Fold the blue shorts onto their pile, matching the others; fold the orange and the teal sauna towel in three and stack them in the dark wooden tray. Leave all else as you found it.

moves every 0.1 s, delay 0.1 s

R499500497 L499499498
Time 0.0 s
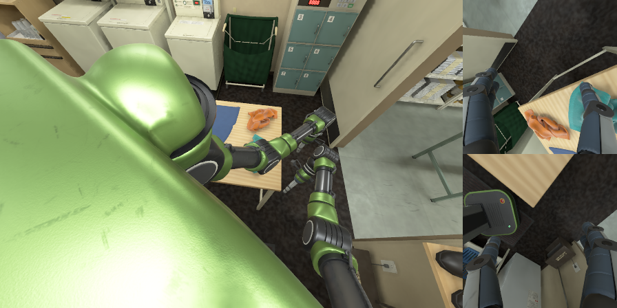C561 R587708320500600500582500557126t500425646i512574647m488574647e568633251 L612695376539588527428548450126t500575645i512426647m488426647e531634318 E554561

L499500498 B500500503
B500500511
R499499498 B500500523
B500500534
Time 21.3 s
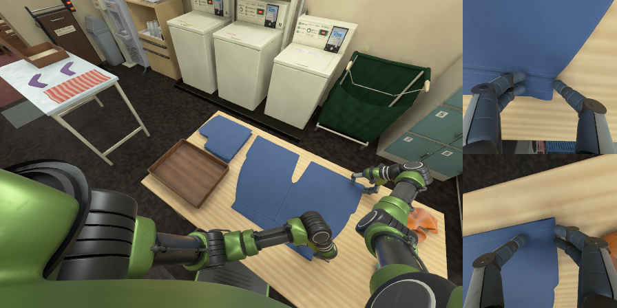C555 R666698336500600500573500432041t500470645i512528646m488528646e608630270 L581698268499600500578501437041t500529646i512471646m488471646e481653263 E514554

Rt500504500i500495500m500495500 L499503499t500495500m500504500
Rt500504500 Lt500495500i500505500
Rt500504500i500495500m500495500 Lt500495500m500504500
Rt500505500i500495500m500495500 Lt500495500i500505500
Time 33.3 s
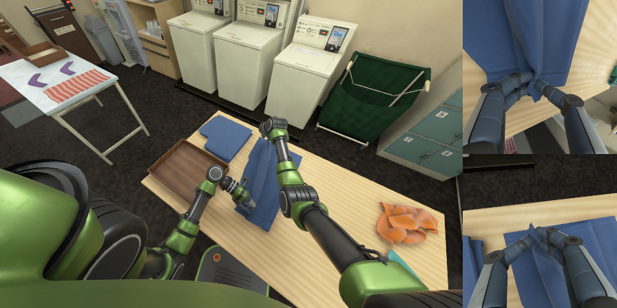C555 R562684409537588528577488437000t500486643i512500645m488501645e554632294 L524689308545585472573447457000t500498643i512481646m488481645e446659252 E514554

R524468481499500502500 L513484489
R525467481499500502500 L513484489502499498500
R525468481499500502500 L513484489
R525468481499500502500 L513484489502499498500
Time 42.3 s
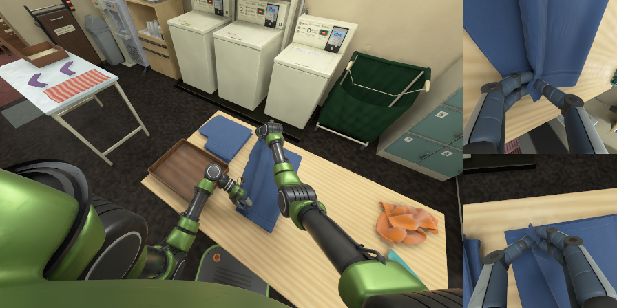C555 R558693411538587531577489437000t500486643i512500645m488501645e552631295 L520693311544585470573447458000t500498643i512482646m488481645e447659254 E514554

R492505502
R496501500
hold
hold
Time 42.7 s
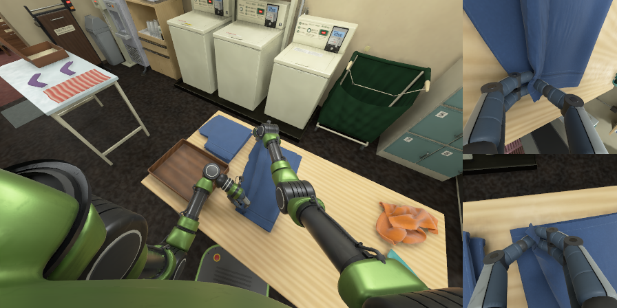C555 R555695412539586532577489437000t500486643i512500645m488501645e551629297 L518694312543585470574447457000t500498643i512482646m488481645e448659255 E514554

Rt500518492m500486493 Li500516494
Rt500511495i500495496m500494496 L498500499501500502500t500494495i500511496m500509497
R499499499501500501500t500499500i500511500m500511500 L498500499502500503500t500512501i500502499m500501500
Rt500490502i500521501m500521501 L498500499503500505500t500523503i500495501m500495501
R499499498502500502500t500487502i500521501m500520501 L498500499504500506500t500526503i500493501m500494501
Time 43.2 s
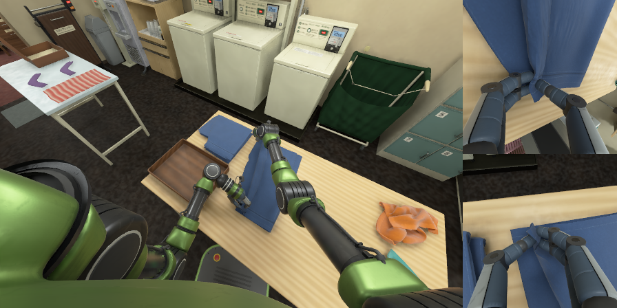C555 R555695413538587532577490437002t500486643i512505645m488505645e551629297 L518694312541586471575450457004t500504643i512483646m488482645e448659254 E514554

R498498498502500503500t500489502i500517501m500517501 L498500500505500507500t500521502m500494501
R498498498502500503500t500495501i500508501m500508501 L497499500505500507500t500509500i500497500
R498498499502500503500 L497499500505500507500t500502500
R497499498 L497500500505500507500
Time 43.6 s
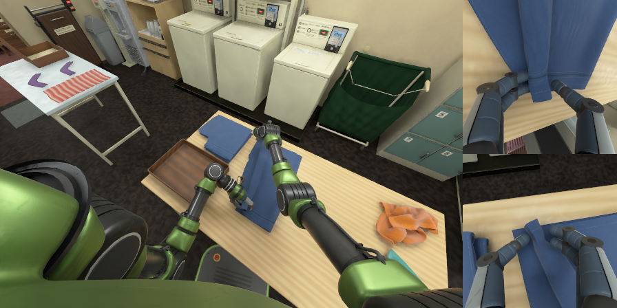C555 R555694413535587534577494437032t500475645i512524646m488524647e551630296 L517694313534591476579459454033t500527645i512476647m488476646e447659254 E514554

R497499499502500502500 L497500501505500507500t500499500
R497499499503500503500m500499500 L496501501505500508500t500499500
R496499499504500504500 L495500502505500508500
R495499500504500505500 L494501502506500508500
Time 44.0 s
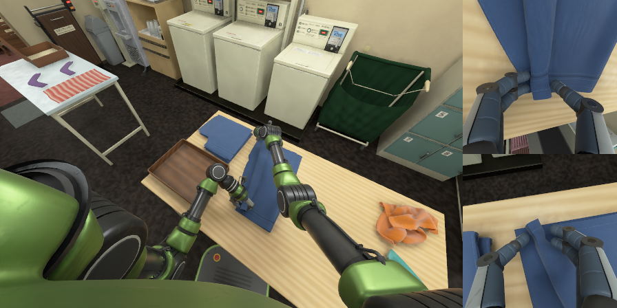C555 R555694413533587537577498436033t500474646i512524647m488524647e552631295 L516694313525595482582469452033t500526645i512476646m488476646e447659254 E514554

R492499502504500505500 L493501503505500507500
R491499502504500505500 L492501503505500506500
R490500502505500504500 L492501504504500506500
R490500502504500503500 L491501504
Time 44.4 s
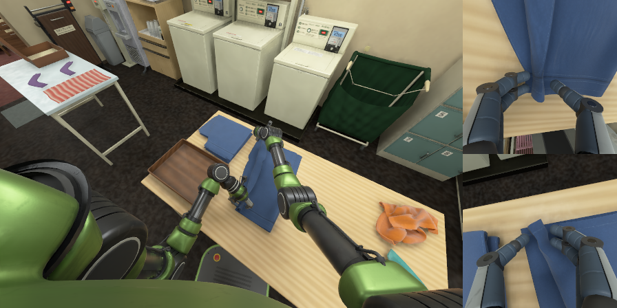C555 R552694414527587541577506436033t500474646i512524647m488524647e552633294 L514694315517598488584479450032t500525645i512476646m488476646e447659254 E514554

R490500502504500502500 L491501505
R490499503503499502500 L490501505
R490499503503499502500 L490501505
R490499503503500502500 L489501506
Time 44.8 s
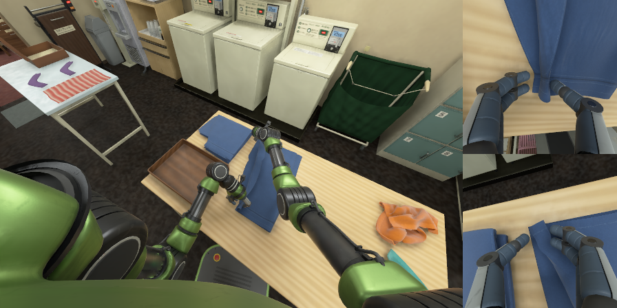C555 R549694416525586545577511437033t500474646i512524647m488524647e552633293 L511694317514598490585482450032t500525645i512476646m488476646e447659254 E514554

R489499503504500502500 L489500506
R489498503 L489500506
R489498503503500501500 L489500506
R489498502503500501500 L489500506
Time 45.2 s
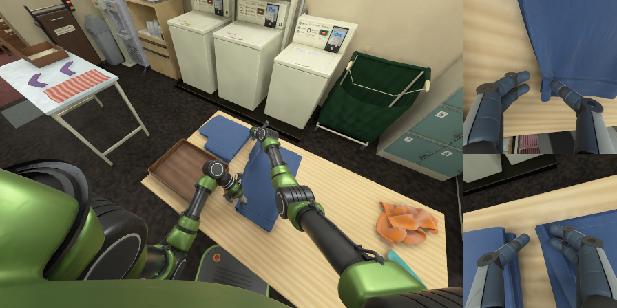C555 R546694418523585548577515438033t500474646i512524647m488524647e551632294 L508694319515598490585482450032t500525645i512476646m488476646e448659255 E514554

R490499502503500501500 L490500505
R491499501502500501500 L491501504
R493498500502500501500 L493501503
hold
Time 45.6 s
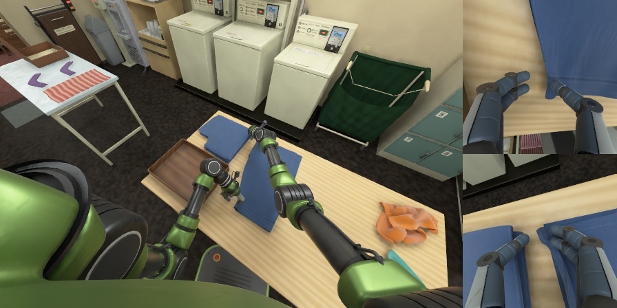C555 R543694420522583551576518438033t500474646i512524647m488524647e550631295 L505694321515598490585482450032t500525645i512476646m488476646e448659256 E514554

hold
Rm500500499
hold
hold
Rm500501500
hold
hold
Rm500501501
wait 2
R499498497i500501500m500502501 L498499499t500501500i500499500m500499500
R499491496t500491500i500509500m500511500 L499492500502501500500t500509500i500490500m500490500
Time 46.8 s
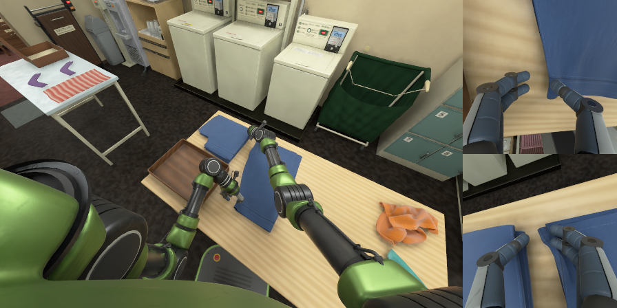C555 R543694420522583551576519438033t500474646i512524647m488524647e549631295 L505694322514598490585482450032t500525645i512476646m488476646e448659256 E514554

R499481494t500486500i500515500m500519500 L500483500505502499500t500515500i500485500m500485500
R499468491t500487500i500513500m500518499 L501471502508502499500
R500459489m500508500 L502464503510503499500
R502458488500498497500m500500499 L503467505512505499500
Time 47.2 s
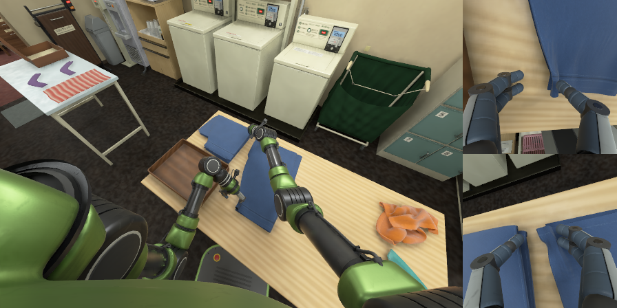C555 R543688419521583551576519438057t500463646i512536647m488539647e550634292 L505689322515599495584484448056t500537646i512464647m488464647e448659255 E514554

R506463490501496494500m500497500 L504476508514506498500
R510473494502493489500 L503487513515508498500
R514481497502491484500 L502495517515509499500
R517486500502489482500 L500499521515510500500
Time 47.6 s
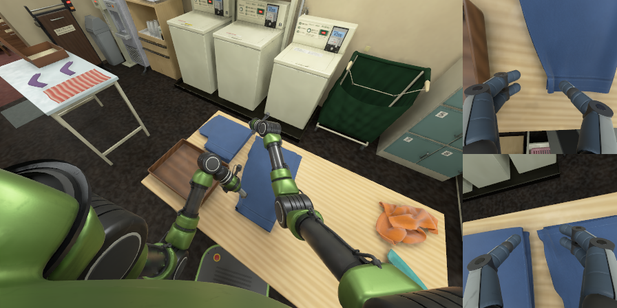C555 R545675416524581553580515442061t500460646i512539647m488539646e550637288 L507679325517598509580492440062t500540645i512461646m488461646e448659257 E514554

R519489502503488481500 L499500524515510500500
R519490503503488481500 L498500526515510499500
R519491504503488481500 L498500525515510499500
R517490503503487481500 L498500524515511500500
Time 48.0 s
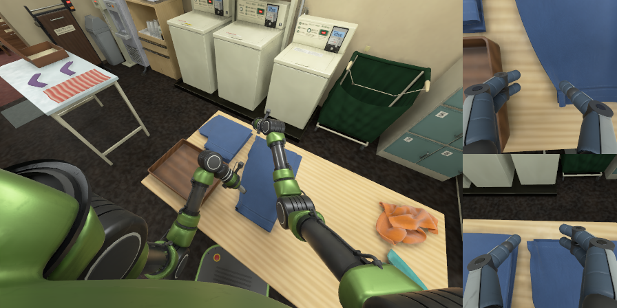C555 R552671416534573560589497454061t500460646i512539647m488539647e552638288 L507679334520595525572503430062t500540645i512461646m488461646e449659258 E514554

R515488502503487481500 L499499522515511501500
R513487501502487482500 L500498521515512501500
R513486502502487482500 L500497520514512501500
R512487501502486482500 L500496519514512501500
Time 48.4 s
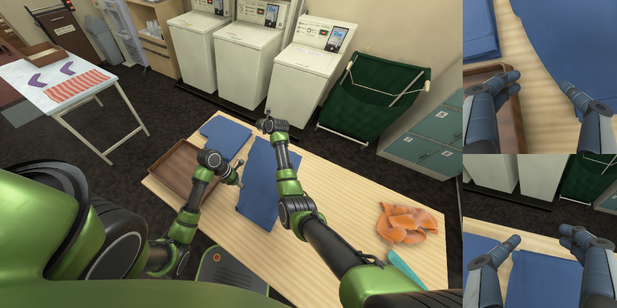C555 R558666418539562568592477468061t500460646i512539647m488539647e553638287 L508678343524589538562516423062t500540645i512461646m488461646e450659260 E514554

R511487501502486482500 L500495518514512502500
R509487500502486482500 L500495517514512502500
R508487499502487482500 L501495516514512502500
R506488498501486482500 L501495516514512502500
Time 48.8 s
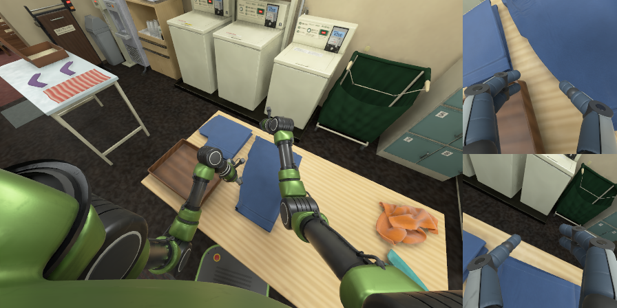C555 R563661419540552576589458483061t500460646i512539647m488539647e555638287 L508676350529582549549531419062t500540645i512461646m488461646e451659262 E514554

R505489497501486483500 L501495515514513503500
R504489497501485483500 L501495515513513503500
R504488497501485483500 L501495514513513504500
R503489497500485483500 L501495513512513504500
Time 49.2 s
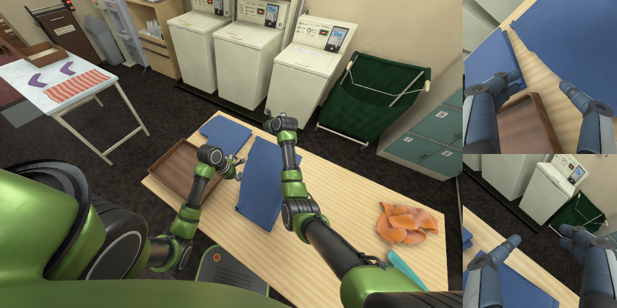C555 R565657418536543583580440497061t500460646i512539647m488539647e556639286 L509674356535574557535546418062t500540645i512461646m488461646e451659264 E514554

R503489497500485483500 L501495512512514504500
R502491497500485484500 L501495511512514504500
R503491497500484484500 L501495511513514504500
R502492496500484484500 L501495510512514505500
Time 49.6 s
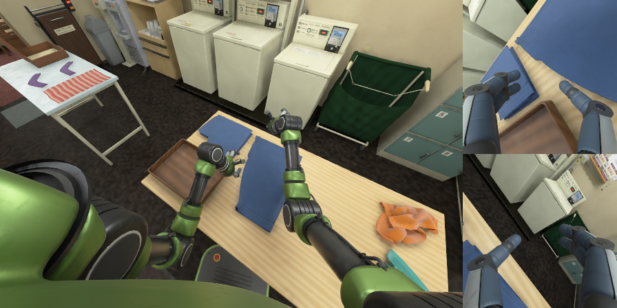C555 R566653418528537589565425511061t500460646i512539647m488539647e557640285 L511672361542567561519559422062t500540645i512461646m488461646e452658265 E514554

R501493494499484484500 L501496509512515506500
R499493493499483485500 L501496508511515506500
R499494492499483485500 L501496508511515506500
R498495491499483485500 L500496507511515506500
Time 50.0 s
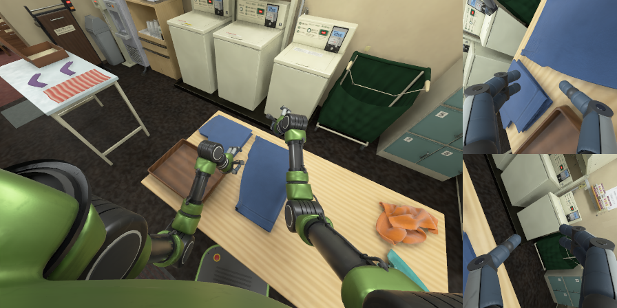C555 R567650416516533593546414523061t500460646i512539647m488539647e559640284 L512670364549561562501571429062t500540645i512461646m488461646e452658267 E514554

R498496490499484485500 L500497506511515506500
R498497489499483485500 L500498505510515506500
R498498488498483486500 L499499505510516507500
R499499486498482486500 L498500504509516508500
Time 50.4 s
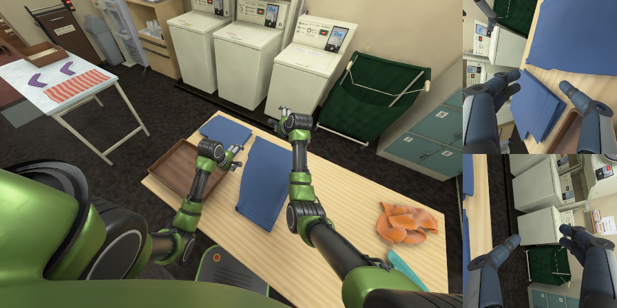C555 R567649413503533594524408531061t500460646i512539647m488539647e560641283 L513669367557557560484579441062t500540645i512461646m488461646e453658269 E514554

R499500485497482487500 L498501503509516508500
R499500483497482487500 L498501502509516508500
R498500483497482487500 L498501502509516508500
R496499483498482487500 L498500502509516508500
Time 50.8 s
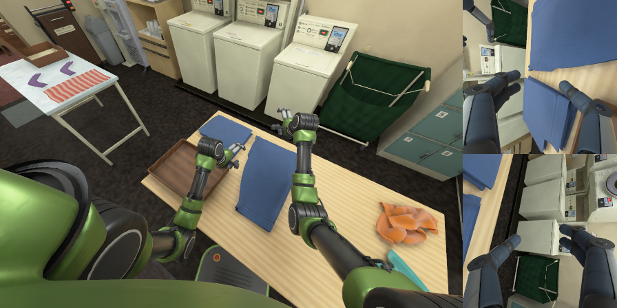C555 R566649408488537592501407538061t500460646i512539647m488539647e561642282 L513669368563556554466582455062t500540645i512461646m488461646e453658270 E514554

R494500484498482487500 L498500501509517508500
R491501484500482487500 L500499499508518507500
R488502485501481487500 L503499497508518507500
R486504485502481487500 L506498494508518506500
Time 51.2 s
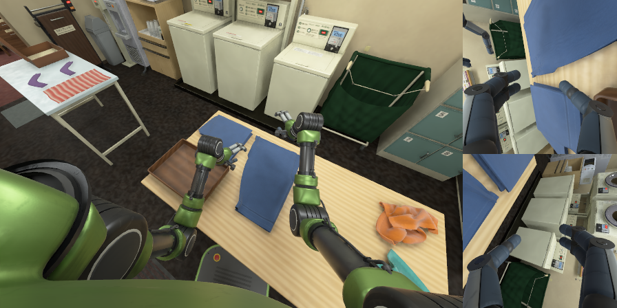C555 R564649403474542587478410537061t500460646i512539647m488539647e562643281 L513669369568556547450582473062t500540645i512461646m488461646e454658272 E514554

R485504485503481488500 L508497492508519506500
R484505485503481488500 L508497491508519506500
R484505484503481488500 L508497492508519506500
R485506484502481488500 L507498493508519506500
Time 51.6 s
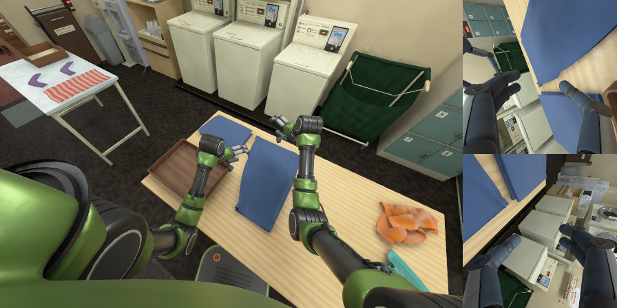C555 R559650398461545580457414527061t500460646i512539647m488539647e561644278 L516668366573558536440580494062t500540645i512461646m488461646e455657273 E514554

R487506483502482488500 L506499493508519506500
R488507482502482487500 L505500493508519507500
R490507481502482487500 L504501492508518507500
R491507481502481487500 L502501492508518507500
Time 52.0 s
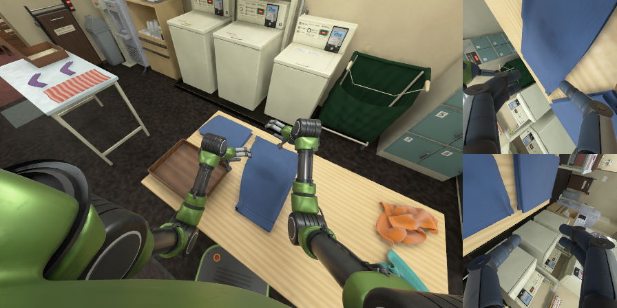C555 R555653392451550571440421514061t500460646i512539647m488539647e560646275 L518667364576561524435575516062t500540645i512461646m488461646e455657274 E514554

R492508481501481487500 L501501492507519507500
R492509480501481487500 L499501493507519508500
R493509480501482487500 L498501493508519508500
R494509480501482487500 L497502493508518508500
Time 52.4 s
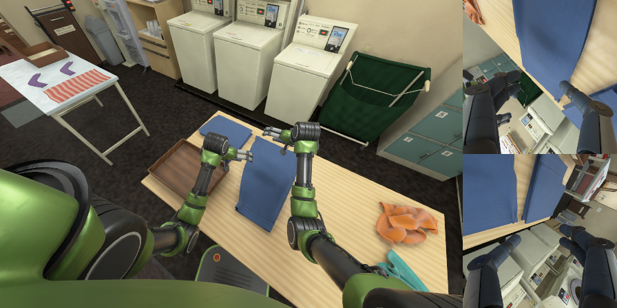C555 R552656385444557560427432497061t500460646i512539647m488539647e560648273 L519668361574566512435566538062t500540645i512461646m488461646e456657275 E514554

R495509480501482486500 L496502494507518508500
R496508479501482486500 L496502495507518509500
R498509479500482486500 L495503496507518510500
R499509479500482486500 L495503495507518510500
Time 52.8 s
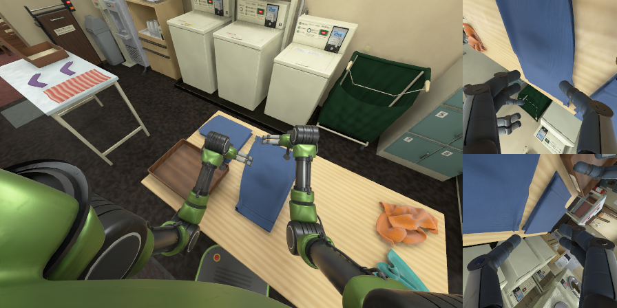C555 R550659378442566548419445479061t500460646i512539647m488539647e559649269 L518668359569572503440555558062t500540645i512461646m488461646e457657275 E514554

R501510478500482486500 L494503495507518509500
R501509479500482486500 L494503496507518509500
R502508479500482486500 L493502497507518509500
R503508480500482486500 L493502497507518510500
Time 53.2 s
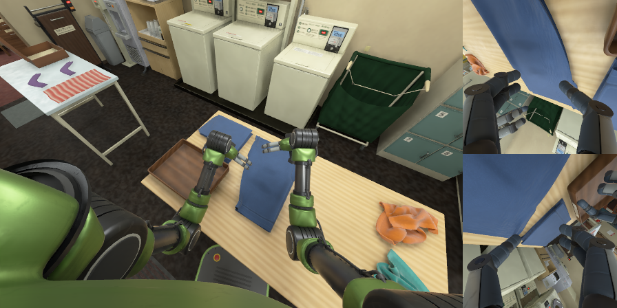C555 R551662371445576535418459461061t500460646i512539647m488539647e558651266 L517669357560580495449543574062t500540645i512461646m488461646e457657276 E514554

R505508480499482486500 L492502498507517511500
R506508480499483486500 L491502499507517511500
R507508479499483486500 L489502500507517511500
R508507479499483485500 L488502500507517511500
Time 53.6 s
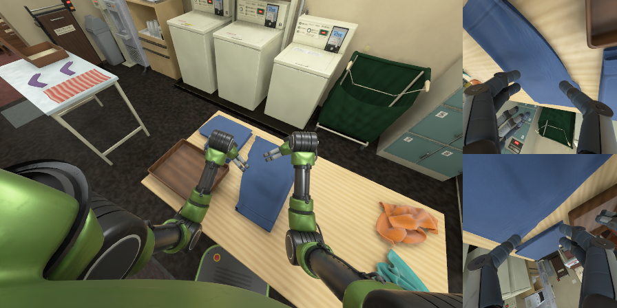C555 R553665363453585523422472444061t500460646i512539647m488539647e558652263 L514670357547588490462530587062t500540645i512461646m488461646e458656277 E514554

R509506480499483485500 L488501501507518511500
R510505482499483485500 L489501503507517512500
R511505483498483485500 L489500504507517512500
R512503484498483485500 L489499505507517513500
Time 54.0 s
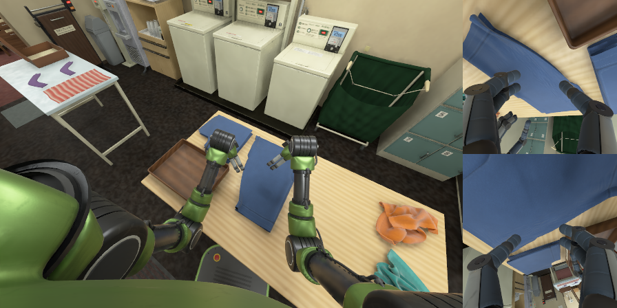C555 R556668356465593513432484429061t500460646i512539647m488539647e557654259 L510671358533594490478518596062t500540645i512461646m488461646e459656278 E514554

R512502483498483485500 L488498505506517513500
R512502483498483485500 L487498506506516513500
R513502483498484485500 L487498506506516512500
R513502485498485486500 L488498505506515511500
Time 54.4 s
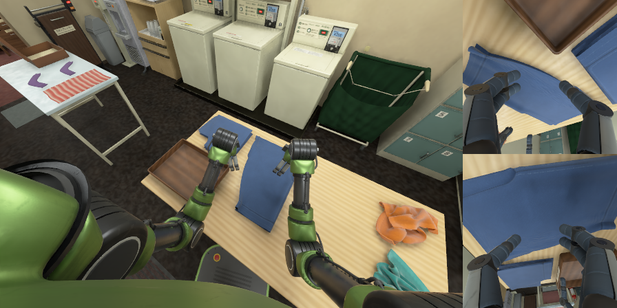C555 R561669350481598505446493416061t500460646i512539647m488539647e556655256 L506670360516598492497508600062t500540645i512461646m488461646e460656279 E514554

R511501487498487488500 L489497505506513510500
R509501490498490490500 L491498504504510508500
R506500493499493493500 L493498503503507506500
R503500496500496496500 L495499502
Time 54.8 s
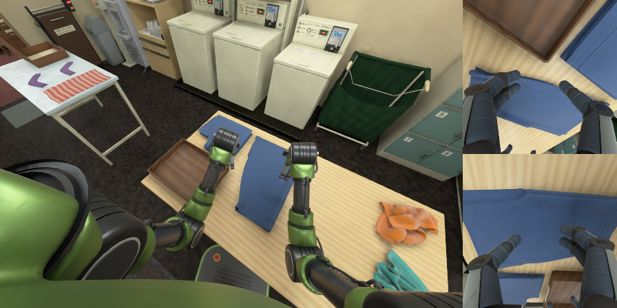C555 R566669346495600500460498408061t500460646i512539647m488539647e556655253 L502669362502600498512502599062t500540645i512461646m488461646e460656279 E514554

R501500498500498498500 L497500500501502502500
hold
hold
hold
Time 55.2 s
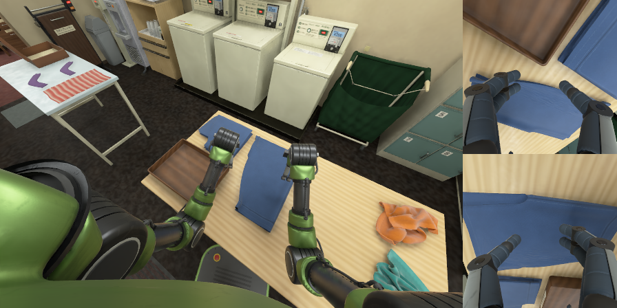C555 R568669345499600499463499407061t500460646i512539647m488539647e556656253 L501669363499600499516501599062t500540645i512461646m488461646e461656279 E514554

B501503496
B503511483
B507522466
L496501501500500499500 B511533451
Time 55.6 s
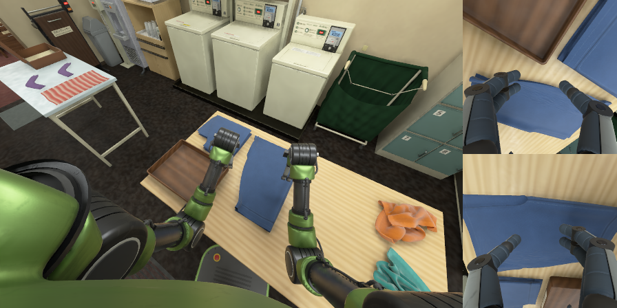C555 R567669345499600499463499407061t500460646i512539647m488539647e555656253 L501669363498600499516501599062t500540645i512461646m488461646e459656280 E514554

B513540441
B514543436
B514542436
B512538443
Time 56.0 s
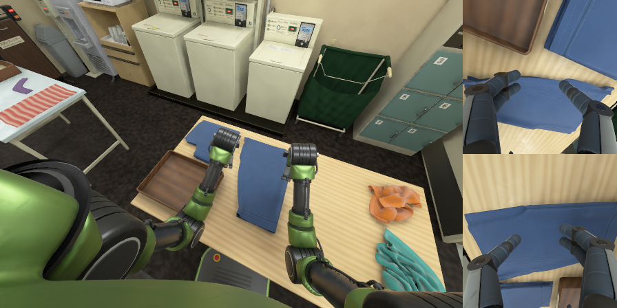C555 R570669344500600499464499407061t500460646i512539647m488539647e560656251 L503669362500600499516501599062t500540645i512461646m488461646e464655278 E514554

L509500499 B510529454
B507519468
B503508486
hold
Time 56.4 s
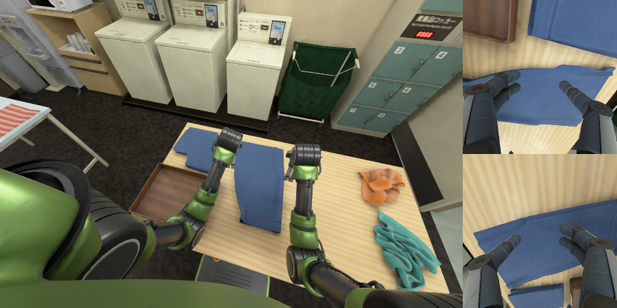C555 R573669344499600499463499407061t500460646i512539647m488539647e563656250 L506669362499600499516501599062t500540645i512461646m488461646e467655278 E514554

hold
hold
hold
hold
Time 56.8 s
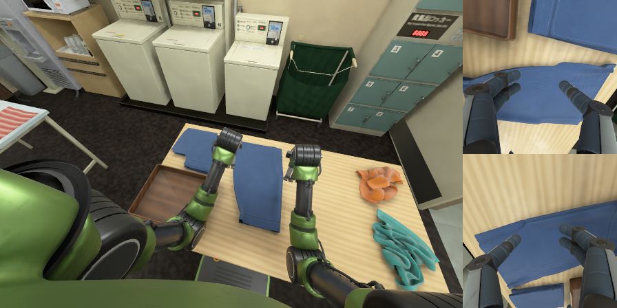C555 R572669344499600499463499407061t500460646i512539647m488539647e561656252 L506669362499600500516501599062t500540645i512461646m488461646e466655279 E514554

hold
hold
R499502500 L503502499
R497505502 L507505500
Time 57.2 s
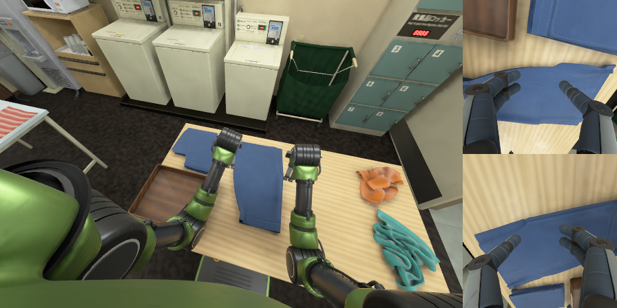C555 R572669344499600499463499407061t500460646i512539647m488539647e562656251 L506669362499600499516501599062t500540645i512461646m488461646e466655278 E514554

R494509505500499500500 L511509501500501500500
R492512507 L515512502
R490515509 L517515502
R490518510501498500500 L518518503501502500500
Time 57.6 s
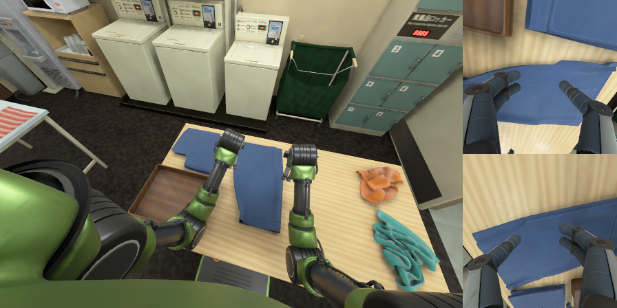C555 R570672346499600499464499407061t500460646i512539647m488539647e561656251 L509672363499600499517501599062t500540645i512461646m488461646e467655278 E514554

R490520509 L518520503
R491521508501498500500 L517521502501502500500
R492522506 L514521501
R494523505501498500500 L511522501500502499500
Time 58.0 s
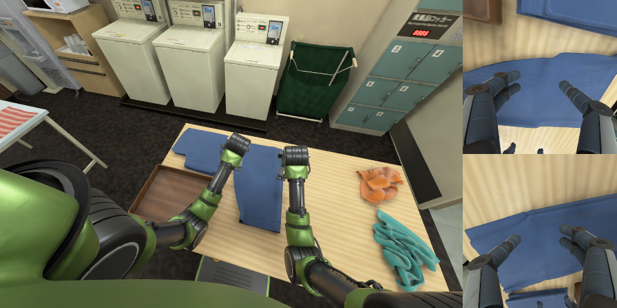C555 R566678350500600499466499406061t500460646i512539647m488539647e560656252 L515678364499600500519500598062t500540645i512461646m488461646e468655278 E514554

R496523504 L509523500
R497523502 L507523500500502499500
R498524501500499500500 L504523499
R500524500 L502524499501501500500
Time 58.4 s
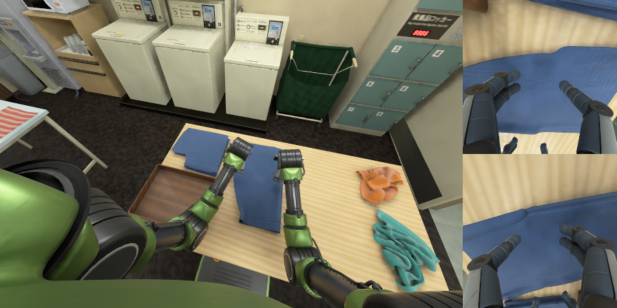C555 R564686352500600500467500405061t500460646i512539647m488539647e560656251 L518686364500600499521501598062t500540645i512461646m488461646e468655278 E514554

R501522499 L501522499
R501520498 L500520499
R501516498 L500516498
R500512499 L500512498
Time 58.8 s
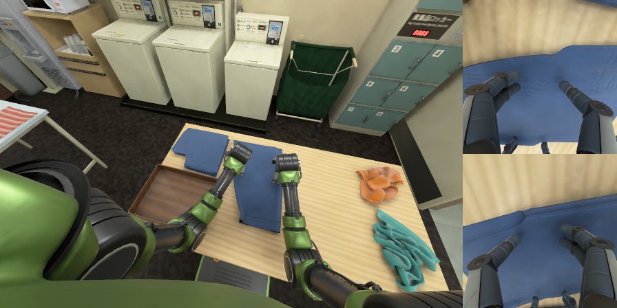C555 R564694352500600500468499405061t500460646i512539647m488539647e560656249 L518694365500600500522500598062t500540645i512461646m488461646e467656276 E514554

R500507499 L501507499
hold
hold
hold
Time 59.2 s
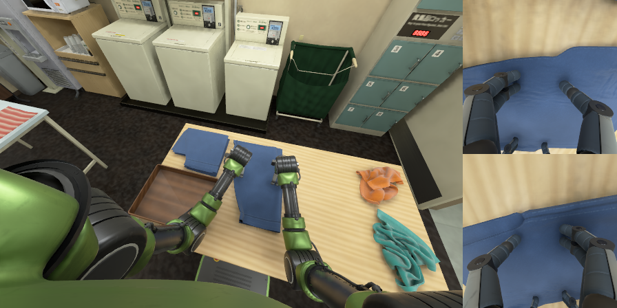C555 R564697352500600500468500405061t500460646i512539647m488539647e560656249 L518697365500600500522500598062t500540645i512461646m488461646e467656276 E514554

hold
R501501499499500500500t500505500i500495500m500495500 L501501499499500500500t500495500i500505500m500505500
R501502499 L501501499498500500500
R501502499499500501500t500505500i500495500m500495500 Lt500495500
R501502499499500501500t500505500i500495500m500495500 L501501499499500501500t500495500i500505500m500505500
Rt500505500i500495500m500495500 Lt500495500i500505500m500505500
